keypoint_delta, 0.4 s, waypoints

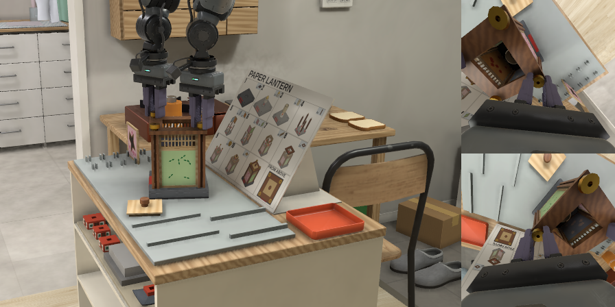R -62 404 1488, 0 100 0, -84 0 54, 22. L -183 404 1585, 0 100 0, -84 0 54, 22. Base. Camera 1362, 0 31 95, 100 -2 0

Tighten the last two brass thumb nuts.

R500501500507500487493500512 L499501499496500511506500490 B500500500
